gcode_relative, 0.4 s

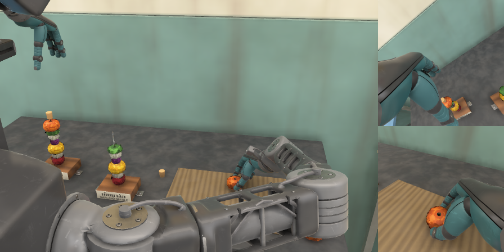R 646 -350 22, -8 49 -87, 98 18 1, 27, tips 15 18 125, 14 76 126, 6 43 74, -10 40 66. L 545 148 414, 0 0 -100, -100 0 0, 96, tips 15 12 123, 21 -106 124, 4 -106 125, -13 -107 122. Base. Camera -303 -411 681, 88 19 -44, 21 -98 -1

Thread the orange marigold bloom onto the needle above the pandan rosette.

T1 G91 G1 X0.2 Y0.8 Z10.3 A0.0 B0.0 C0.0 S12.3
T1 M100 (thumb) 0.9 4.2 -0.9
T1 M100 (index) 0.3 -2.8 -0.4
T1 M100 (middle) 0.0 0.0 -4.5
T1 M100 (ring) 0.0 -0.5 -3.7
